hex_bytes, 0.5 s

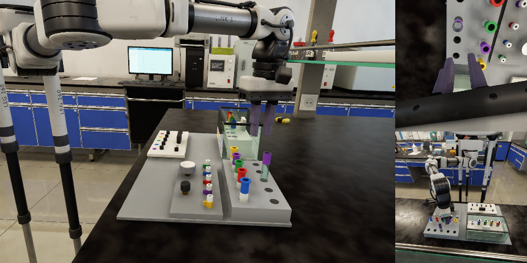R 152 159 540, 0 100 1, -95 0 -30, 22. Base. Camera 302, 1 30 95, 100 -4 0

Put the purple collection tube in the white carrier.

9DE83E894800800800CBB800800800
